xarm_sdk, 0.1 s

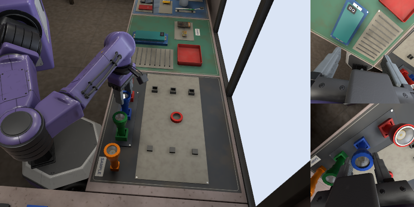R 337 -321 122, 1 0 -100, 74 67 1, 47. L 581 82 230, 0 0 -100, 0 -100 0, 94. Base. Camera 224 -873 722, 26 60 -75, 94 -35 4
right.set_servo_cartesian([337.2, -321.0, 121.5, 179.7, 0.1, 132.2])
right.set_gripper_position(428)
left.set_servo_cartesian([581.1, 82.0, 230.0, -180.0, 0.0, 0.0])
left.set_gripper_position(850)
base.move(0.0, 0.0, 0.0)

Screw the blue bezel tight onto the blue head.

right.set_servo_cartesian([336.6, -321.3, 121.5, 180.2, 0.0, 97.7])
right.set_gripper_position(373)
left.set_servo_cartesian([581.1, 82.2, 230.1, -180.0, 0.0, 0.0])
